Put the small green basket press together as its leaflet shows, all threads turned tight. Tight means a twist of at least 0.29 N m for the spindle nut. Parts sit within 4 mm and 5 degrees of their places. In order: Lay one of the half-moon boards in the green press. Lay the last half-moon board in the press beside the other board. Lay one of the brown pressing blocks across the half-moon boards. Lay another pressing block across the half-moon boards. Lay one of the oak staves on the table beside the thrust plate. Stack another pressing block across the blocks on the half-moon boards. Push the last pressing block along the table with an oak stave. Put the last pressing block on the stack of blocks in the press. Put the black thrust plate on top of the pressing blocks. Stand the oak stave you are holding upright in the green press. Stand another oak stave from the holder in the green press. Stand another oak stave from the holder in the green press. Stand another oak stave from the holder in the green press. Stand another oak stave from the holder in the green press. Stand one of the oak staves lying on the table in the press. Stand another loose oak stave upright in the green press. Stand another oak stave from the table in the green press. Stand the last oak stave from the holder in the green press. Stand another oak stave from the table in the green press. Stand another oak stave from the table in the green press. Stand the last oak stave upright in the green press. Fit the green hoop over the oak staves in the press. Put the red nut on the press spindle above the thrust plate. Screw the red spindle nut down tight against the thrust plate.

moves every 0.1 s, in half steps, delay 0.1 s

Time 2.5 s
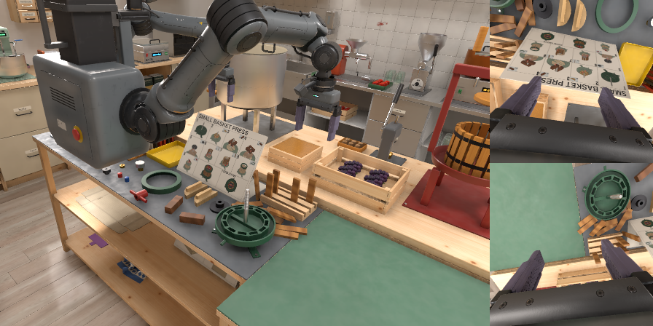C528 R551588474500600500424500565094e492512427 L479602595500600500424500565094e403527583

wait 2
R500500498
R502502492502500500500
R503502488506502501500
R502504484506502501500
R502506480508502502500
R501508478510502502500
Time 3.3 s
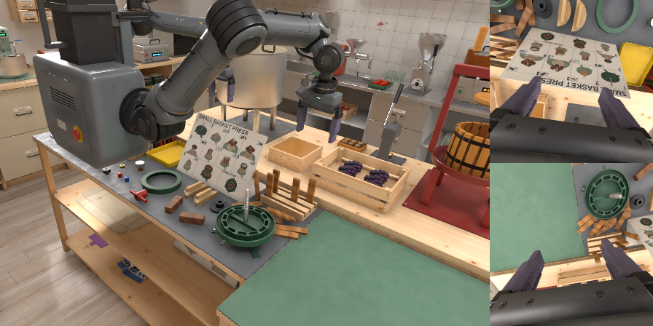C528 R551589471499600504425496566094e491515421 L479602595500600500424500565094e403527583

R502512474510502502500
R502514474512500503500
R500518473516500503500
R499522475516500503500
R497528479518498504500
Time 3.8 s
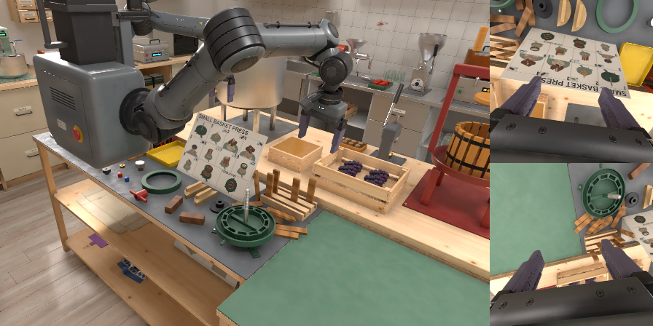C528 R552592465497599515425487565094e491520412 L479602595500600500424500565094e403527583

R496532483520498504500
R494536488520496504500
R493540496520494504500e507556461
R490544506521492505500e511566461
R491546514521490505500e513566468
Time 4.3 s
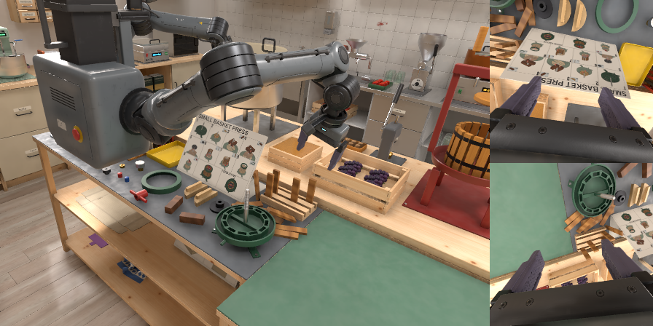C528 R551602461491594533424472559094e490534400 L479602595500600500424500565094e403527583

R489548522521488505500e516568475
R487550530520484504500e520570482
R483552537518482502500e523570489
R485554542518480502500e526568495
R483556547516478502500e530566505
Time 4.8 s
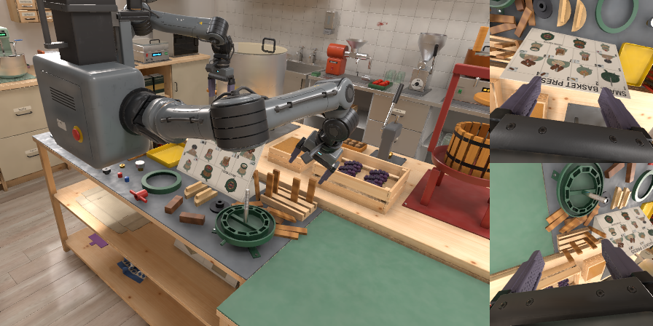C528 R547616468482585549419459541094e495553393 L479602595500600500424500565094e403527583

R482554551511476498500e534562514
R480552555509472496500e536560520
R479550557508468494500e539552527
R477546556504468491500e538540533
R477542558503466488500e540534540
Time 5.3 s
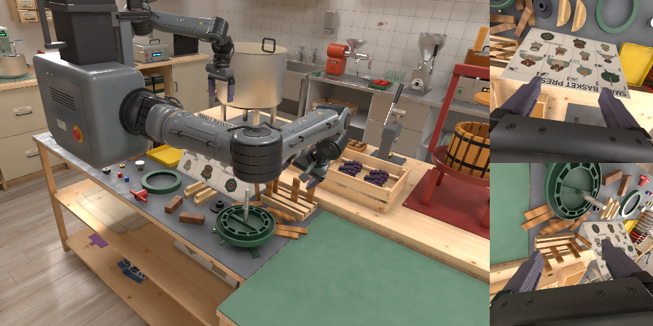C528 R541632484469580551410458511094e507572400 L479602595500600500424500565094e404527583

R479534557501464488500e539524546
R482528553499464485500
R483524549500464484500
R486516544498464483500e532500548 Le500500500
R491510539494464480500e530486550
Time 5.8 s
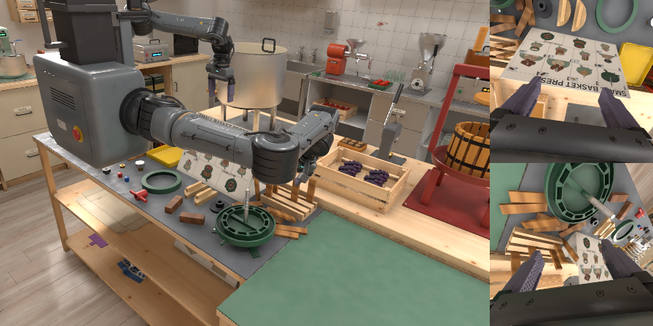C528 R536640498464584541407469482094e515576410 L479602595500600500424500565094e404527583

R498506536493460476500e531480556
R503502531491462475500e527474553
R508498520490468479500e523472546
R511494515492470480500e516468540
R514492509490472479500e512466538
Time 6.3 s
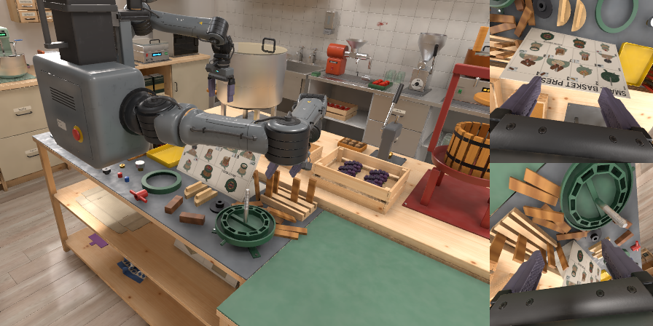C528 R536641507472593523414486450094e523569426 L479602595500600500424500565094e404527583

R518488504490474479500e509468535
R520486502490478479500e506466530
R521484499490480481500e503464525
R521484497489482483500e501466521
R522484495491486484500e500472518
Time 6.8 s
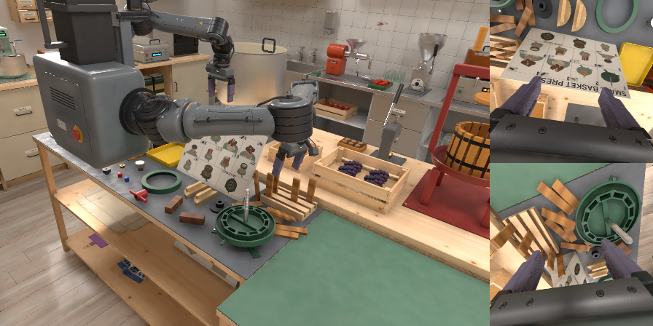C528 R541637508487599509426496432094e525560434 L479602595500600500424500565094e404527583

R520484494493488486500e498474516
R518484494492488488500e497474512
R515486495494490490500e497478512
R511490496495494493500e498484510
R507492495495496495500e499490506
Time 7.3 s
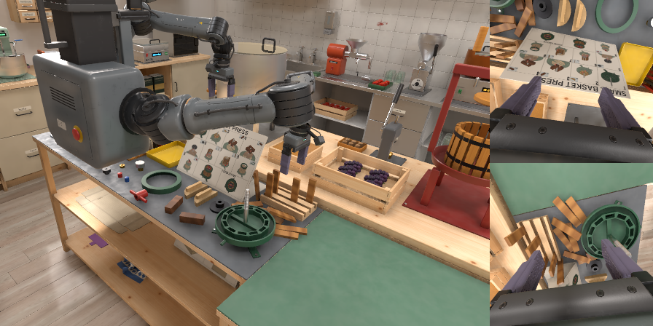C528 R546633506498600502434500425094e524554437 L479602595500600500424500565094e403527583

R505496497e500494502
R502498498500500498500
hold
R500500500
hold
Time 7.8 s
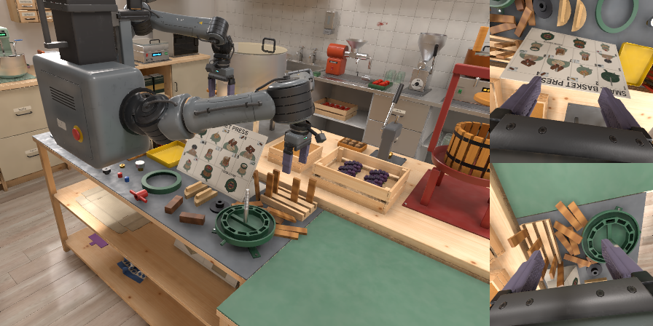C528 R547632505500600500435500424094e524553437 L479602595500600500424500565094e404527583

hold
R500496500 L500496500
R500486500e500484502 L500486500e500488500
R500476500e500472502 L500476500e500476500
R500468500e502466502 L502468500e500466500
R500462500e502462502 L500460500e500460500
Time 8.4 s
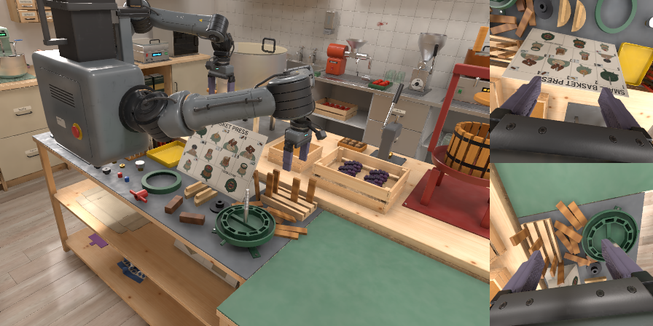C528 R547628506500600500435500424094e524548437 L479598595500600500424500565094e404522583

R500452500e500456502 L500452500e500456498
R500448500e500456500 L500448500e501456496
R500454500e500458502 L500454500e500458498
R500460500e500460502 L500460500e500458500
R500462500e500460502 L500462500e500460500
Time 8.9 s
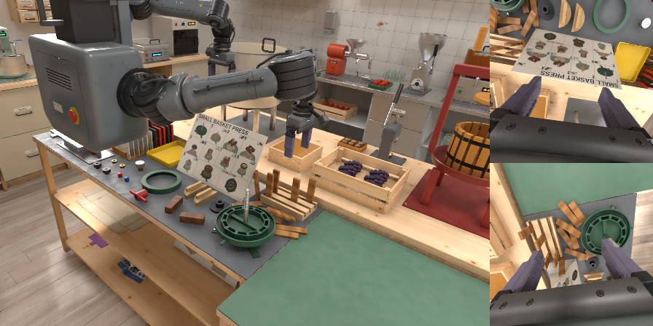C528 R547616506500600500435500424094e524538437 L479586595500600500424500565094e404512582

R500460500e500460500 L500458500e500460498
R500460500e500462500 L500460500e500462500
R500464500e500462500 L500464500e500462500
R500466500e502462502 L500466500e500462500
R500460500e500462502 L500460500e500462500
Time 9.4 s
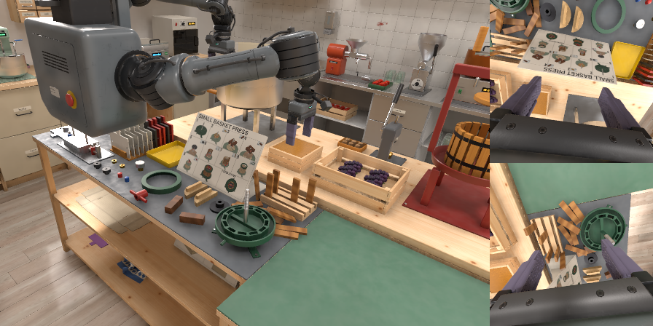C528 R547604506500600500435500424094e524525437 L479574595500600500424500565094e403499582

R500460500e500462500 L500460500e500462500
R500464500e500462500 L500464500e500462500
R498464500e500462500 L500462500e500462500
R500460500e500462500 L500460500e500462500
R500462500e502462502 L500464500e500462500
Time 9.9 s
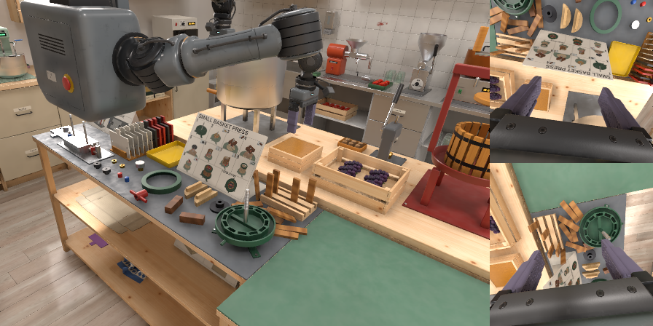C528 R547595506500600500435500424094e524516437 L478564595500600500424500565094e403490582

R500464500e502464502 L500466500e500464500
R500466500e502464500 L500464500e500464500
R500464500e500462500 L500462500e500462500
R500462500e500462500 L500462500e500462500
R500460500e500462500 L500462500e500462500
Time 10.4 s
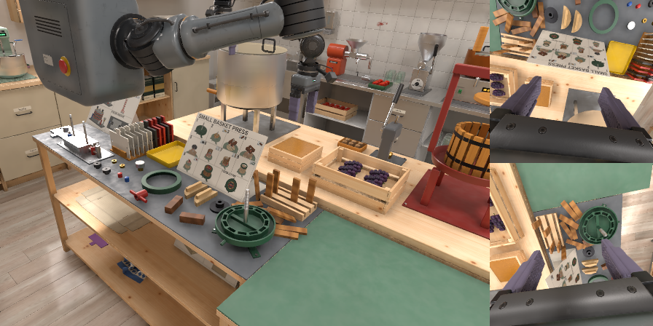C528 R547584506500600500435500424094e524506437 L479554595500600500424500565094e403480582

R500464500e500462500 L500464500e502464502
R500470500e502464500 L500468500e501464504
R500480500e502470502 L500478500e501470504
R500488500 L500490500e500484502
hold
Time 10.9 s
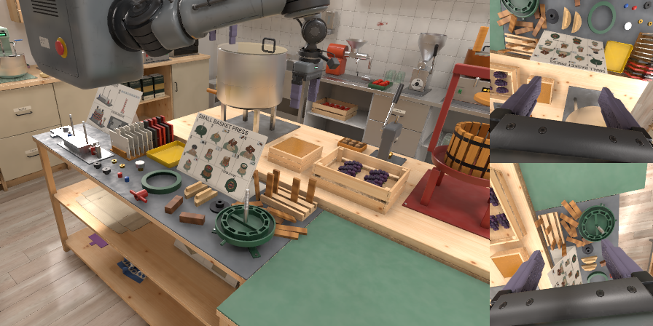C528 R547575506500600500435500424094e524495437 L479545595500600500424500565094e403469583

hold
hold
hold
hold
B501501497
B504502490
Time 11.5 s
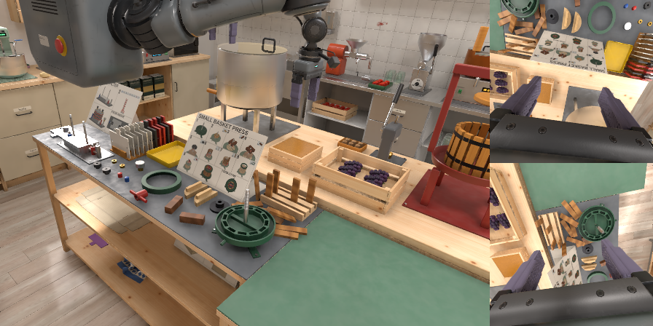C528 R547575506500600500435500424094e524495437 L479545595500600500424500565094e403469583

R500500500 B507504479
B511506468
B515508457
B519510448
B522512441
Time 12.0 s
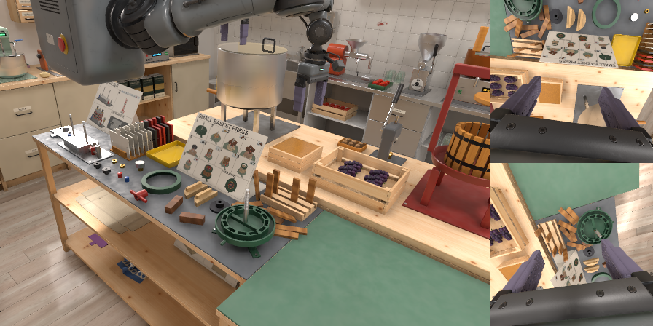C528 R549575494500600500426500432094e519495430 L492545590500600500432500574094e414469587

B524513435
B526513430
B527513426
B527513424
B527514424
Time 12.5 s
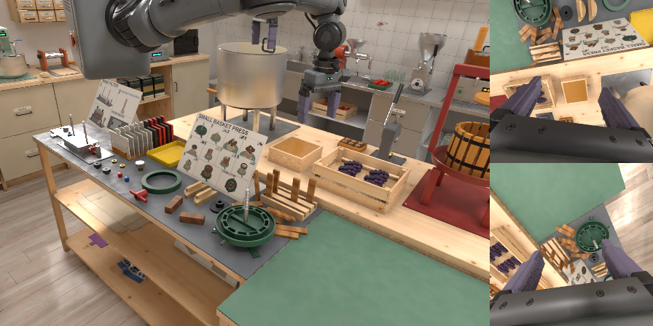C528 R549575467500600500411500454094e504495414 L520545575500600500454500589094e443469592

B527514426
B526513429
B524512434
B522511441
B519509449
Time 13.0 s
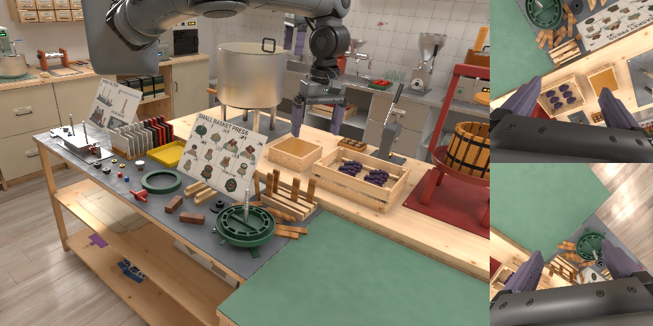C528 R542575440500600500402500480094e483495401 L543545552500600500480500598094e474469590

B515508458
L500500500 B511506467
B507504478
B504502489
hold
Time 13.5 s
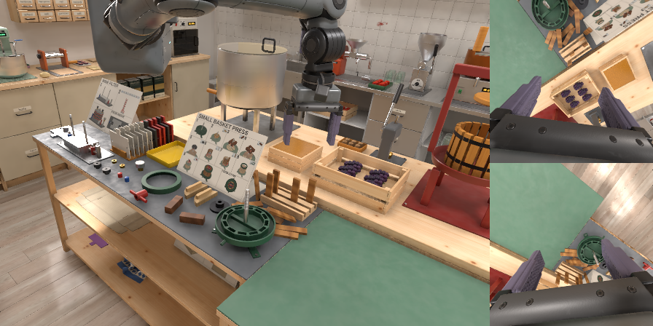C528 R536575428500600500400500494094e471495396 L552545539500600500493500600094e491469584

hold
hold
hold
R497504505500498500460
R481526531500492500460
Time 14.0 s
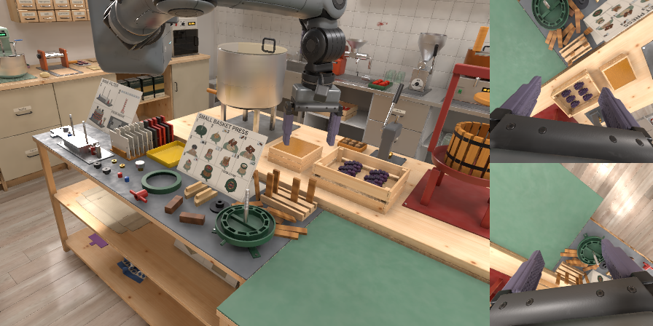C528 R536575428500600500400500493094e471495396 L552545539500600500493500600094e491469584

R462552559500484500460
R450568575500476500500
R447572582500470500500
R446572584502466500460e528508514
R446574584502464500463
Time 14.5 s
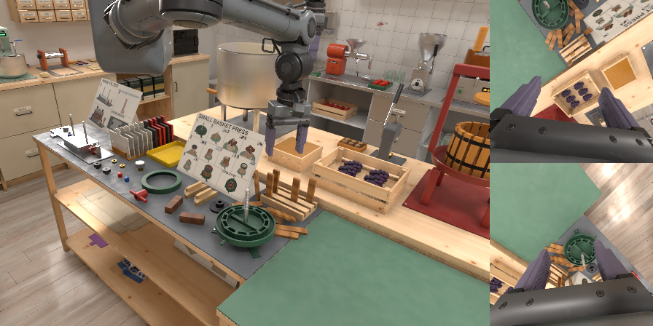C528 R524591446500600499404500472064e474499397 L552545539500600500493500600094e491469584

R446574584502458500500
R444574584502450500500e553536530
R444572584500444500500e559556538
R446574586500440500500e566554552
R448574585502436500500
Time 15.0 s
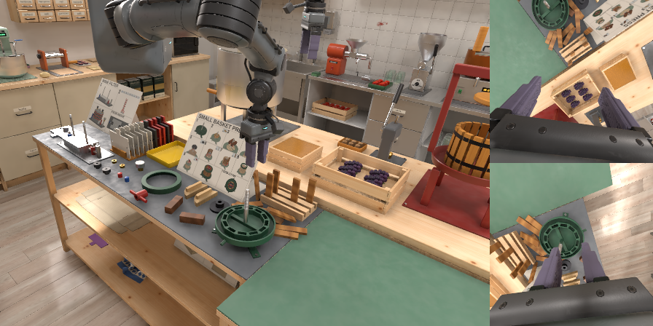C528 R508612469500600499427499432034e488507406 L552545539500600500493500600094e491469584

R447574582502434498500
R444574584500432498500
R446574584500430500500
R446574584500430500500e552558606
R447574582500430500500e540560613
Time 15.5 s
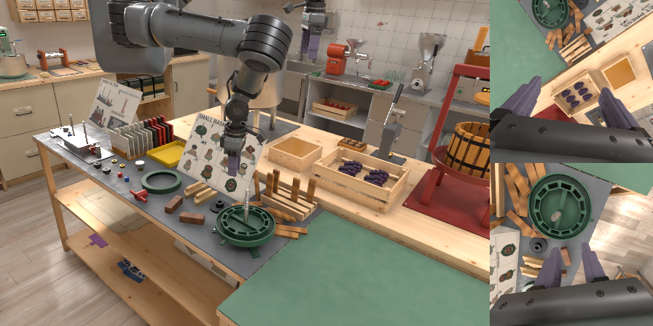C528 R493634493500600500485500401034e506522429 L552545539500600500493500600094e491469584

R446574584502434500500e526564614
R446572584502440500500
R447572582500446500500e499576604
R446574584500450500500e481590592
R444574584502456500500
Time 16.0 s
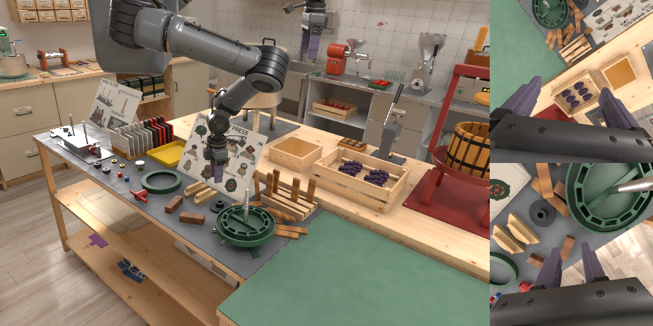C528 R476657519500600500547500412034e510547466 L552545539500600500493500600094e491469584

R447574582502460498500
R449574583500466498500e453578584
R446572584500472500500e440586567
R450566575500476500500e432584548
R459556563500480498500e434574530
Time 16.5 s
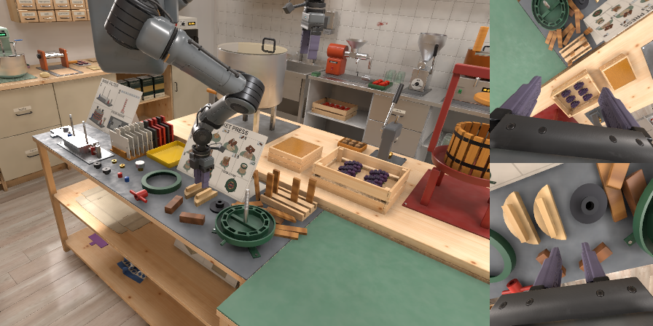C528 R461677542500600500572500431034e495569488 L552545539500600500493500600094e491469584

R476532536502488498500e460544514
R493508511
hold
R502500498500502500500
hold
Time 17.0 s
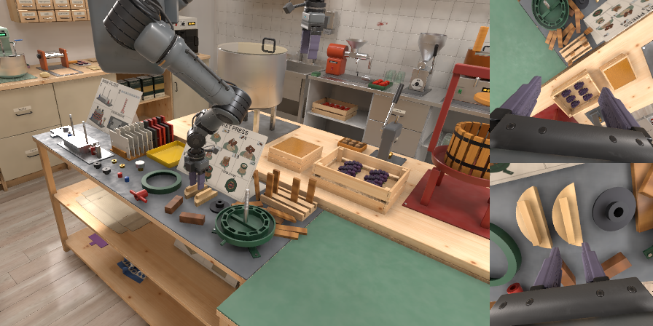C528 R458681546500600500576500435034e490574489 L552545539500600500493500600094e491469584

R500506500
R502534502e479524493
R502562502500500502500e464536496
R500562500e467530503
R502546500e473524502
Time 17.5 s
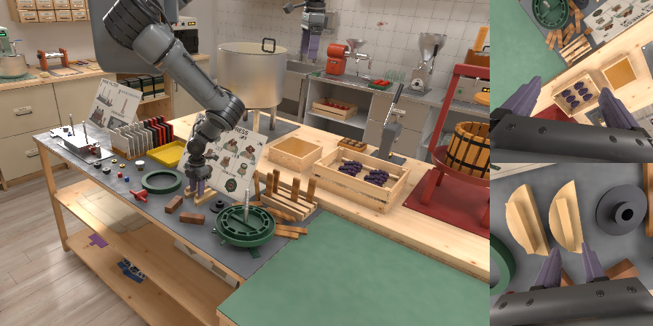C528 R458692547499600500576500435034e484580489 L552545539500600500493500600094e491469584

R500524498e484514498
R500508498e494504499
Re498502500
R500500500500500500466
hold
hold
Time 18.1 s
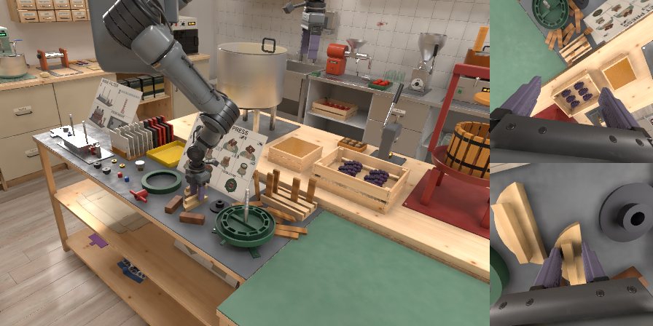C528 R458695547499600500576500435034e482582489 L552545539500600500493500600094e491469584

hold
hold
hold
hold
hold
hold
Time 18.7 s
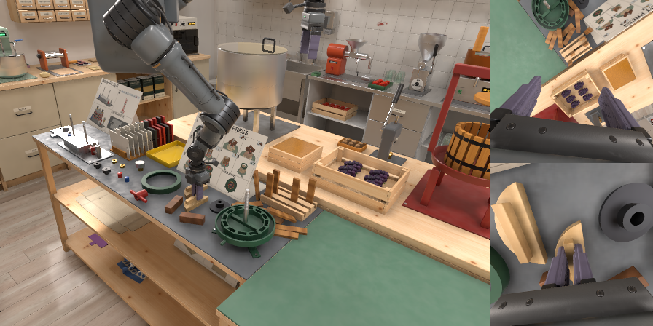C528 R458695547499600500576500435013e482582489 L552545539500600500493500600094e491469584

hold
R500478500
R500456498500502500500
R515444489500520500500
R530438478500540500500
R552440460498560500500
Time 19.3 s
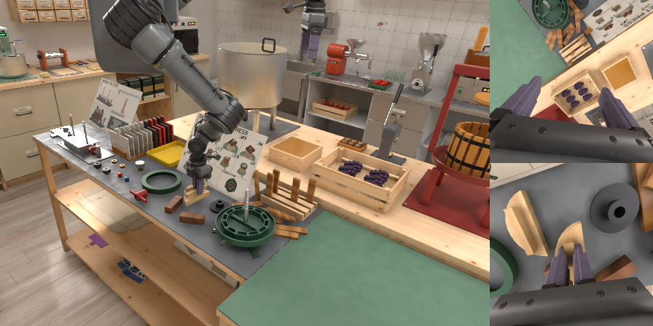C528 R460685545499600500568501427013e486580485 L552545539500600500493500600094e491469584

R571448448498574500500
R579460442500580500500
R579468440500582500500
R579474440500580502500
R584480437498580500500
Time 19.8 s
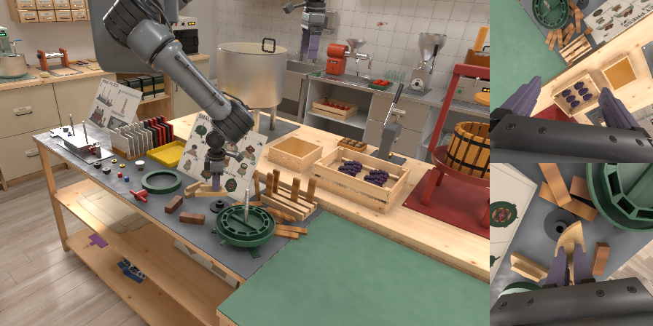C528 R480673530499600501502501400013e491577463 L552545539500600500493500600094e491469585

R589486434498578500500
R589492432500572500500
R584500437500558500500
R569508446500544500500
R540508470500524498500
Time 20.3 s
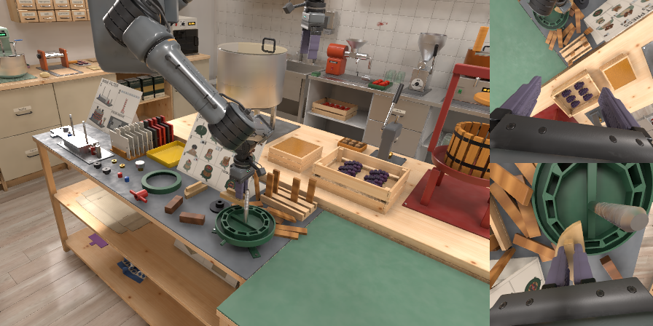C528 R504670513499600500440500420013e491574446 L552545539500600500493500600094e491469584

R512504490
R500500500500500500500
hold
R504500501
R521502507
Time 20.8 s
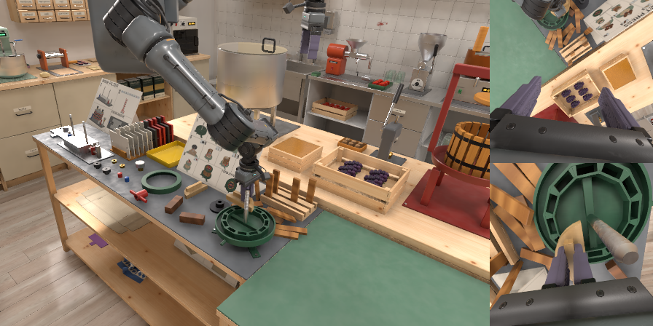C528 R508671510500600500435500424013e491573443 L552545539500600500493500600094e491469584

R539504509
R546508494
R543512475500498500500
R536512467
R530512474500498502500
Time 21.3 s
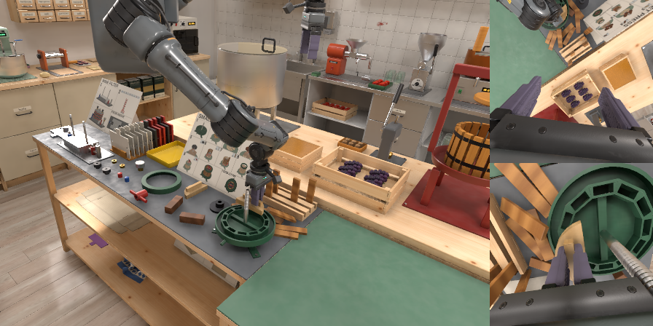C528 R518674508499600500436500424013e493572446 L552545539500600500493500600094e491469584

R518516485
R505518495500500500511
R498512500
R500504500
hold
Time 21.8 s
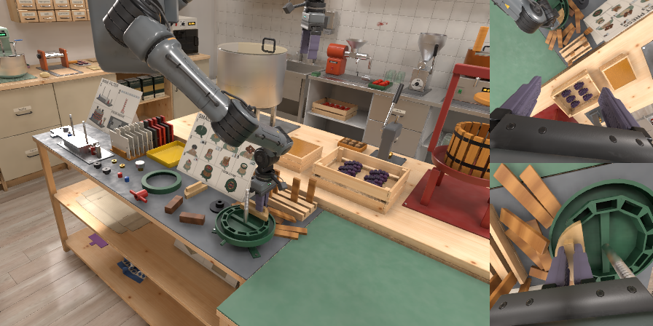C528 R521677505499600500436499423013e493572446 L552545539500600500493500600094e491469584

hold
hold
hold
R505498495
R513498489
R518498485
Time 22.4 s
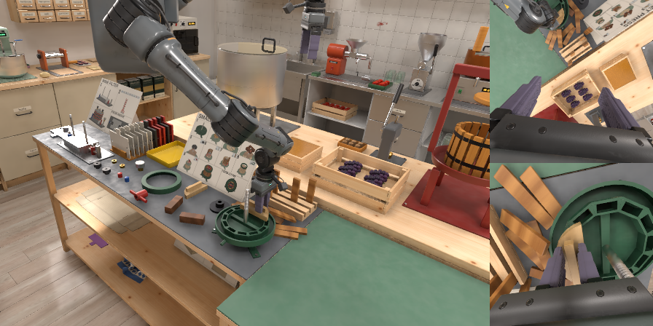C528 R522677504499600500436499423024e493572446 L552545539500600500493500600094e491469584

R515498489
R508500494
R503500497
hold
R500500500500500500476
hold
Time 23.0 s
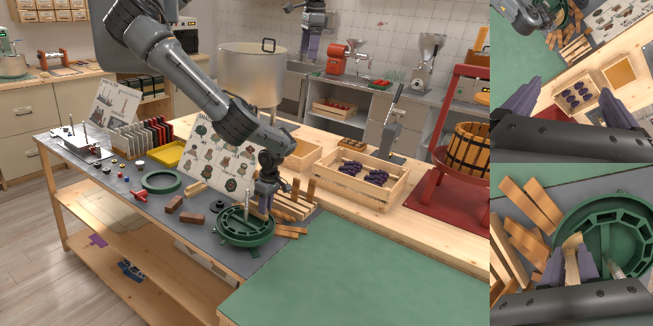C528 R524677502499600500436499423024e493571445 L552545539500600500493500600094e491469584

R500500502
hold
hold
hold
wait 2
R500482498
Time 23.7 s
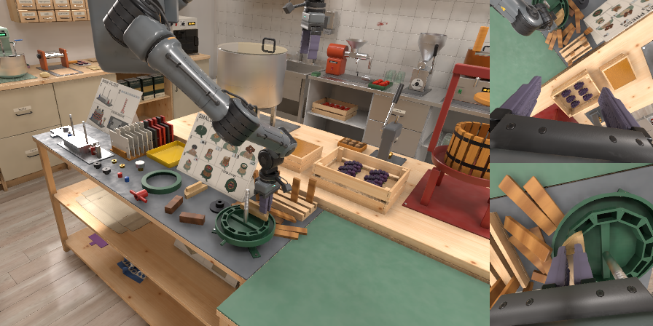C528 R524677502499600500436499423013e493571446 L552545539500600500493500600094e491469584

R497464495e508482481
R494456490
R489462487
R487490487
R489516487
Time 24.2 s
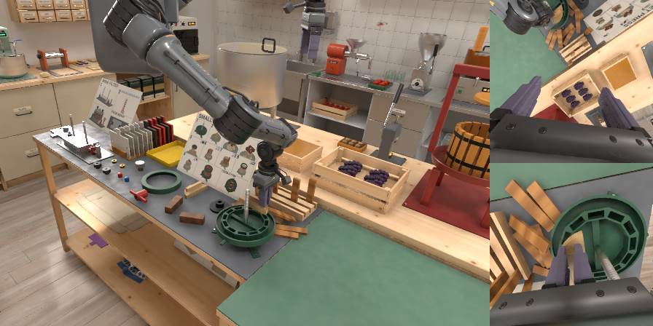C528 R523668500499600500436500423013e494567440 L552545539500600500493500600094e491469584

R491518494
R498506498
hold
hold
R494510492
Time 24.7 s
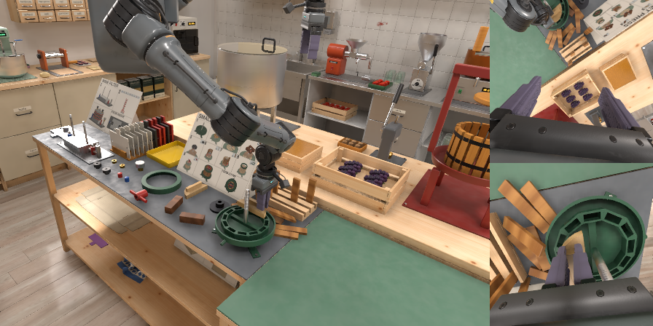C528 R521671499499600500436499423013e493568439 L552545539500600500493500600094e491469584

R489522485
R489524485
R494520492
R498522498
R500526500
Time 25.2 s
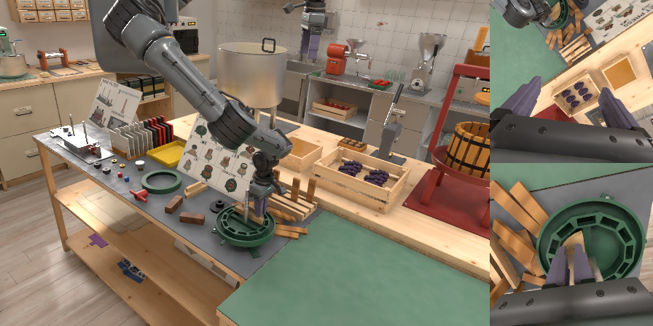C528 R519676496499600500436499423013e491570438 L552545539500600500493500600094e491469584

R500528500
R500526500500500500513
R500516502
hold
hold
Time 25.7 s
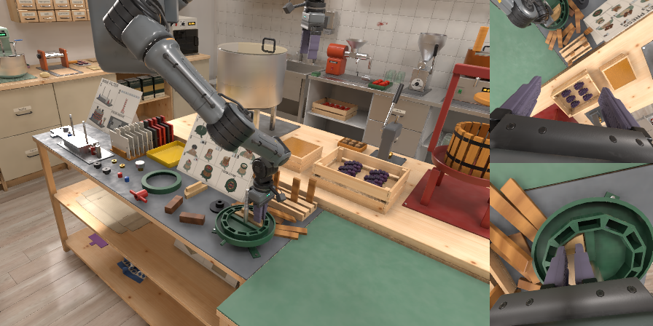C528 R519683496498600500436499423026e490572441 L552545539500600500493500600094e491469584

hold
hold
R500480498
R500456500500500500506
R502432500
R500414500
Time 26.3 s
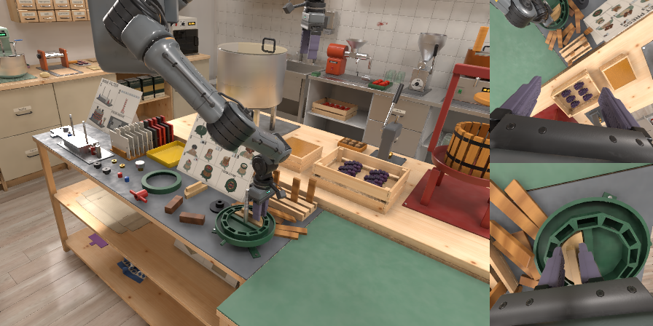C528 R519678496499600500436499423026e491571439 L552545539500600500493500600094e491469584

R500398498
R502390500e526444475
R502396502500502500500e539426482
R497414503500506500500e538422488
R483448513502518498500e522448493
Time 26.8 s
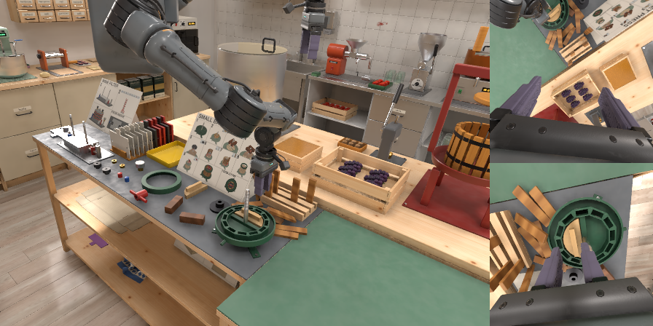C528 R520650496500600500436500424032e497557431 L552545539500600500493500600094e491469584

R469480528507532497500e503488495
R447512545511546496500e488526499
R432532558514556493500e480548508
R423544569516560493500
R421550570518560494500e461574518
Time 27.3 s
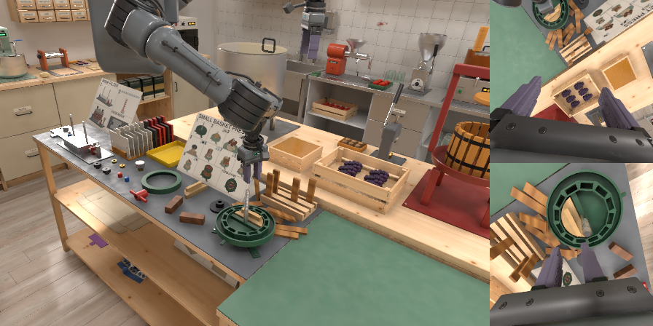C528 R506648507506599509411509456032e495560431 L552545539500600500493500600094e491469584

R423552569519560496500e451578518
R422554567519558498500
R424554567521556499500
R421552568521554499500
R422550567520550500500
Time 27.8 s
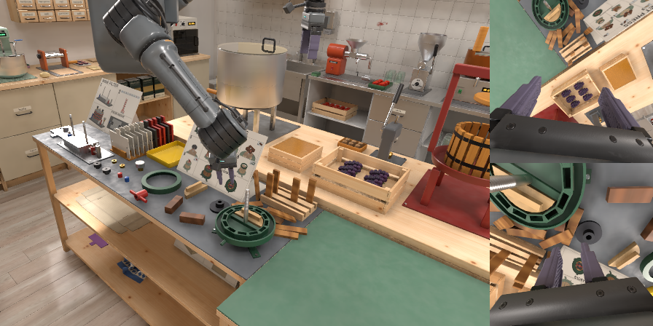C528 R484663526517597520402514513032e481580437 L552545539500600500493500600094e491469584

R421550568520544500500e467540538
R422548567518540502500e480534553
R421544568518536502500
R417542570516532502500
R417536568514528501500
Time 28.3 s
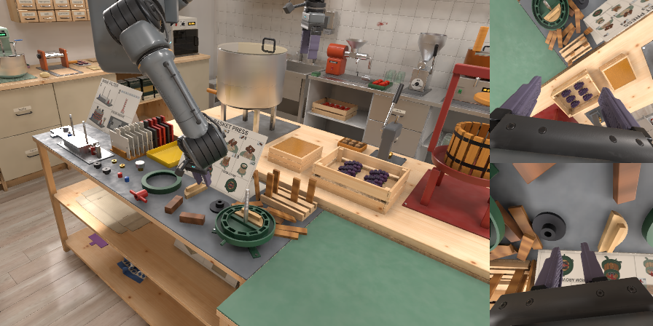C528 R464675544524593527414507550032e474589448 L552545539500600500493500600094e491469584

R424526565514522501500
R436518555512516503500
R464510531506510501500
R490502510
hold
